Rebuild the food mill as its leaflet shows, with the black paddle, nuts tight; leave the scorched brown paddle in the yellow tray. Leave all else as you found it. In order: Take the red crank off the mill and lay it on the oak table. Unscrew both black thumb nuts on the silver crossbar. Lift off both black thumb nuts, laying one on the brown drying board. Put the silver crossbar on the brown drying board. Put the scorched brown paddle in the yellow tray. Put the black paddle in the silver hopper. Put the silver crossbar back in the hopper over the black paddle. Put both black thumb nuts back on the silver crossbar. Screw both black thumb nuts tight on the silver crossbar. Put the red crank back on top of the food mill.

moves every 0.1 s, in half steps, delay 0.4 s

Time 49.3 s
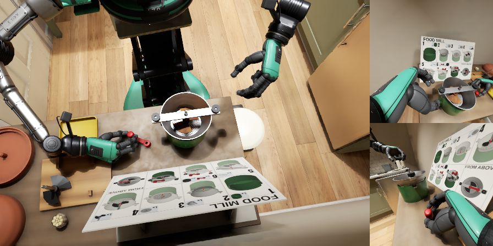C569 R454692311556562555580479443030t515525624i524570626m507570625r490542558l478541552e361643361 L538648334432571482477502597044t515483624i523424625m506424625r490460567l478461559e598624444

R496428499490522527500r500500502 L486506489484554468500
R502436502487528532500 L486506489485554466500
R503442505484530535500r500499501l501500502 L486506489483554466500
R503444507486532536500r500499501 L486506491483554466500
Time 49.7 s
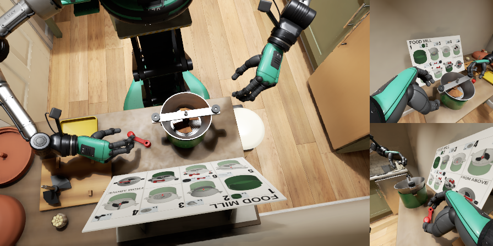C569 R452680309555566552578481441043t515518624i524576625m507576625r490542563l478540556e358637364 L536649333443582495508511599044t515483624i523424625m506424625r490460567l478461559e599627434

R507448506486532536500 L486506491485554466500
R511452506488534534500r500499501 L486506491485554466500
R519464508491538531500 L486508491484554468500
R525476509494544527500 L486508491484556472500
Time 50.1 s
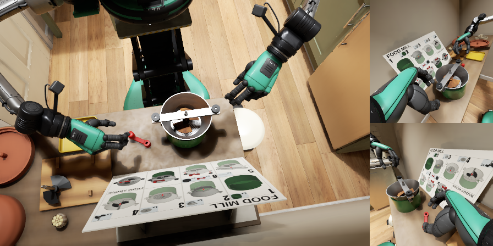C569 R451667309546582535569492428043t515518624i524576625m507577625r490541565l479539558e353629370 L534651331465593504548515586044t515483624i523424625m506424625r490460567l478461559e598629421

R534488512497546522500e529488453 L485506493487558477500e482500443
R540496515500548518500 L485506493491562484500e479498444
R542500515502550517500 L487506493494564489500
R542500513501550516500 L488506491497564495500
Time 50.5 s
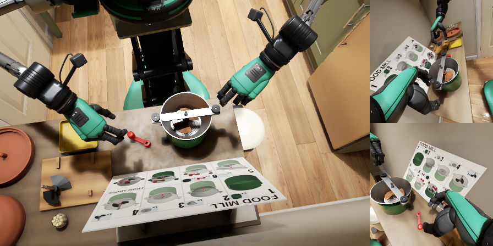C569 R453659310531593518548500412043t515518624i524576625m507577625r490540566l479540559e355627366 L532653329489599502580507559044t515483624i523424625m506424625r490460567l478461559e596631408

R542504515501548516500 L488508491500564498500
R542502515501548516500 L488506491500564498500
R542502515502548517500 L487504493500566498500
R542502515502548517500e605476439 L485504493500566498500
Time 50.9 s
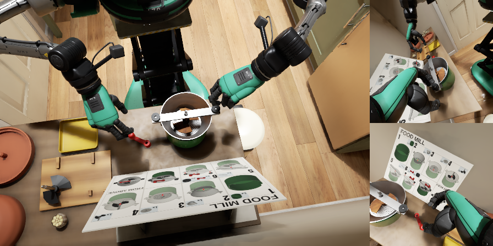C569 R461658312523597508515504401043t515518624i524576625m507577625r490540566l479540559e366624353 L530654327500600498598500517044t515483624i523424625m506424625r490460567l478461559e591632396

R542502515502548517500e609460452 L485504493500566498500
R540502515501546516500e606448466 L487504493500564498500e454488449
R536500512501540515500e590448481 L489504494500558498500e460472457
R528500510502532511500e574458489 L489504496500552498500e466466466
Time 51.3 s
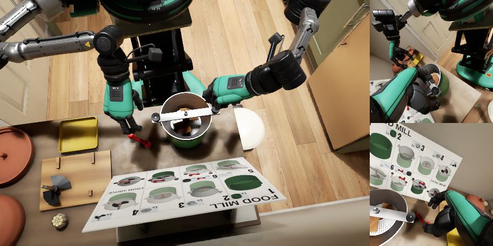C569 R469658315514599501480504402043t515518624i524576625m507577625r490540566l479540559e385620339 L527656325500600498595500470044t515483624i523424625m506424625r490460567l478461559e582633384

R519500506500524508500e552470497 L493502496500538498500e476468478
R511500504501514504500e533478499 L494502499500526498500e485472486
R505500503500508502500
R502500502500502500500
